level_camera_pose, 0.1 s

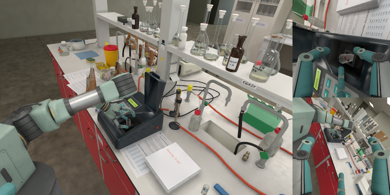R -194 300 92, 17 30 94, 98 -18 -12, 142, tips 0 -82 147, 71 41 147, -71 41 147. L -73 685 772, 73 67 12, -18 36 -91, 69, tips 0 44 147, 36 -21 147, -36 -21 147. Camera 1723, 3 56 83, 100 -5 0
R451575273517530594598482488142t500500500i500500500m500500500 L482671443573567512482536409069t500500500i500500500m500500500

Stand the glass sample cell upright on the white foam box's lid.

L483672443573567512482537409047t500488500i490506500m511506500
